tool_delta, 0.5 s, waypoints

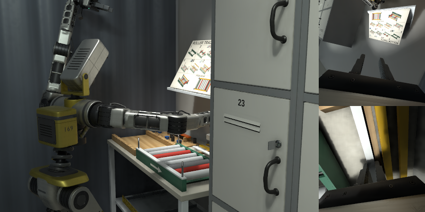R 289 525 1654, 6 100 3, 90 -7 43, 20. L -261 -207 1879, 93 28 -24, 21 13 97, 41. Camera 551, 0 16 99, 100 1 0

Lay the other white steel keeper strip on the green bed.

R526421379481499499480 L500500500
